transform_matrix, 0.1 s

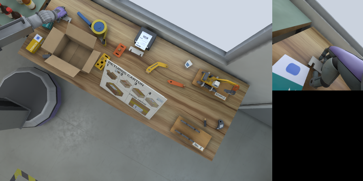R 731 -255 -2, -3 0 -100, 100 -1 -3, 22, tips 16 19 106, 17 77 105, 6 36 87, -8 31 79, -18 32 71. Base. Camera 344 -1035 1416, 10 4 -99, 44 -90 1
matrix: 0.013 0.999 -0.029 0.731 1.000 -0.013 0.003 -0.255 0.002 -0.029 -1.000 -0.002; gripper: 0.022; thumb: 0.016 0.019 0.106; index: 0.017 0.077 0.105; middle: 0.006 0.036 0.087; ring: -0.008 0.031 0.079; little: -0.018 0.032 0.071
base: 0.000 0.000 0.000

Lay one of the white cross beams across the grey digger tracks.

matrix: 0.013 0.999 -0.030 0.730 1.000 -0.013 0.003 -0.255 0.002 -0.030 -1.000 -0.003; gripper: 0.016; thumb: 0.017 0.023 0.104; index: 0.017 0.072 0.105; middle: 0.007 0.036 0.087; ring: -0.008 0.031 0.078
